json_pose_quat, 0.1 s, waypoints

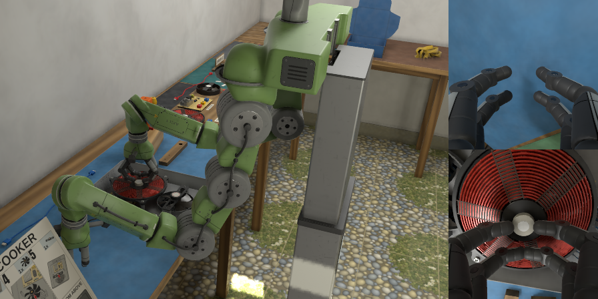R 494 -89 56, -2 -2 -100, 97 25 -2, 21, tips 19 -17 131, 18 19 130, -18 6 130, -18 -5 131. L 475 309 45, 20 -21 -96, -61 74 -29, 30, tips 19 23 147, 18 -23 147, -18 -23 146, -18 23 147. Base. Camera -193 1188 925, 27 -85 -46, -94 -33 6
{"right": {"position": [0.494, -0.089, 0.056], "rotation": [0.001, -0.612, -0.791, 0.014], "gripper": 0.021, "thumb": [0.019, -0.017, 0.131], "index": [0.018, 0.019, 0.130], "middle": [-0.018, 0.006, 0.130], "ring": [-0.018, -0.005, 0.131]}, "left": {"position": [0.475, 0.309, 0.045], "rotation": [0.060, -0.337, 0.930, -0.134], "gripper": 0.030, "thumb": [0.019, 0.023, 0.147], "index": [0.018, -0.023, 0.147], "middle": [-0.018, -0.023, 0.146], "ring": [-0.018, 0.023, 0.147]}, "base": [0.000, 0.000, 0.000]}

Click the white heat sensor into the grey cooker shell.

{"right": {"position": [0.494, -0.089, 0.050], "rotation": [0.000, -0.618, -0.786, 0.013], "gripper": 0.006, "thumb": [0.019, 0.006, 0.115], "index": [0.018, -0.013, 0.107], "middle": [-0.018, -0.024, 0.103], "ring": [-0.018, 0.025, 0.103]}, "left": {"index": [0.018, -0.022, 0.146], "middle": [-0.018, -0.022, 0.146], "ring": [-0.018, 0.022, 0.147]}, "base": [0.000, 0.000, -0.001]}
